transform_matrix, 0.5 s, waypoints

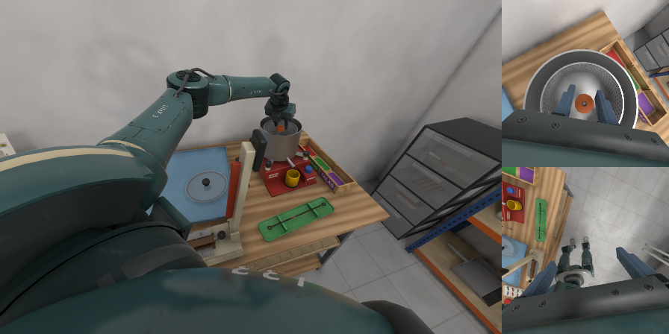R 370 -193 1386, 0 0 -100, 0 -100 0, 110. L 693 370 1057, 45 9 -89, 18 -98 0, 37. Base. Head 39 43. Camera 94 52 1419, 57 47 -68, 63 -77 0
right matrix: 1.000 0.001 -0.001 0.370 0.001 -1.000 0.000 -0.193 -0.001 0.000 -1.000 1.386; gripper: 0.110
left matrix: 0.872 0.183 0.454 0.693 0.161 -0.983 0.088 0.370 0.463 -0.004 -0.887 1.057; gripper: 0.037
base: 0.000 0.000 0.000
head: 0.687 0.747

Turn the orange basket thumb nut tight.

right matrix: 1.000 0.001 0.000 0.370 0.001 -1.000 0.000 -0.193 0.000 0.000 -1.000 1.387
left matrix: 0.870 0.182 0.458 0.669 0.160 -0.983 0.087 0.358 0.466 -0.002 -0.885 1.057
head: 0.688 0.747
